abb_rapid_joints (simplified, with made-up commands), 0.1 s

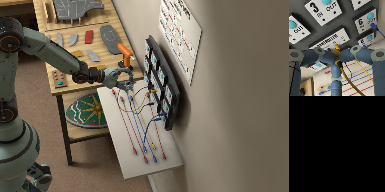R joints 1 3 132 9 -29 143, 556 -26 1170, 92 -9 -39, -38 -48 -79, 8, tips 0 -10 131, 11 6 132, -12 6 131. Torso joints 304. Base. Camera 168 -1186 2425, 24 63 -74, 95 -31 5
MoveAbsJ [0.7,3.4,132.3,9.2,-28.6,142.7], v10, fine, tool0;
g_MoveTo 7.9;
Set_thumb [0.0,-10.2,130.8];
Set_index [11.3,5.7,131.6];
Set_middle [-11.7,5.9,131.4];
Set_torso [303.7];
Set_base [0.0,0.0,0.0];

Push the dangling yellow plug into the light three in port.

MoveAbsJ [0.5,9.7,125.7,9.6,-31.4,155.2], v300, fine, tool0;
g_MoveTo 0.0;
Set_thumb [0.0,1.7,121.0];
Set_index [-10.7,-3.6,112.6];
Set_middle [10.3,-4.3,112.3];
Set_base [0.3,0.0,0.0];
